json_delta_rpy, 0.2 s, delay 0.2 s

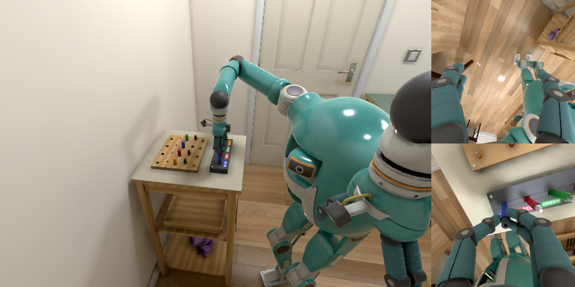R 344 -272 959, 0 0 -100, -59 -80 0, 6, tips 0 -11 145, 12 12 147, -12 12 146. L 318 371 1203, 0 0 -100, 0 -100 0, 126, tips 0 75 145, 12 -74 147, -12 -74 147. Base. Camera 562 499 1525, -21 -81 -55, -97 26 -1

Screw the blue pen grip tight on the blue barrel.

{"right": {"position": {"x": 0.9, "y": -1.0, "z": 0.0}, "rotation": {"roll": 0.0, "pitch": 0.0, "yaw": -24.2}, "grip": 0.00, "middle": {"middle_x": 0.0, "middle_y": 0.5, "middle_z": 0.9}}}
